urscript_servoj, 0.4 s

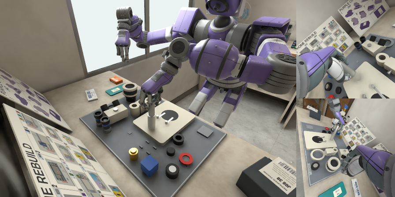R joints 63 67 2 117 91 -92 -7, 446 -310 218, 0 0 -100, 76 65 0, 4, tips 15 37 125, 24 56 125, 6 57 125, -10 40 66. L joints 119 27 -83 103 56 -78 63, 570 0 148, 0 0 -100, -97 24 0, 30, tips 15 -24 124, 24 -69 125, 6 -69 125, -10 -40 66. Torso joints 341. Base. Camera 932 361 514, -58 -60 -55, -72 69 -1
servoj([1.0950, 1.1655, 0.0335, 2.0387, 1.5801, -1.6125, -0.1249]) # right
rq_move(245) # right
set_thumb([0.015, 0.037, 0.125]) # right
set_index([0.024, 0.056, 0.125]) # right
set_middle([0.006, 0.057, 0.125]) # right
set_ring([-0.010, 0.040, 0.066]) # right
servoj([2.0825, 0.4758, -1.4467, 1.7932, 0.9785, -1.3672, 1.0996]) # left
rq_move(175) # left
set_thumb([0.015, -0.024, 0.124]) # left
set_index([0.024, -0.069, 0.125]) # left
set_middle([0.006, -0.069, 0.125]) # left
set_ring([-0.010, -0.040, 0.066]) # left
set_torso([0.341])
set_base([0.000, 0.000, 0.0000])

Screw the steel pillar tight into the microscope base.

servoj([1.0868, 1.1651, 0.0365, 2.0402, 1.5783, -1.6094, -0.1262]) # right
rq_move(243) # right
set_thumb([0.015, 0.037, 0.124]) # right
servoj([2.1353, 0.2058, -1.5197, 1.5796, 0.9653, -1.8673, 1.8932]) # left
rq_move(203) # left
set_thumb([0.015, -0.028, 0.124]) # left
set_index([0.024, -0.063, 0.125]) # left
set_middle([0.006, -0.063, 0.125]) # left
set_torso([0.343])
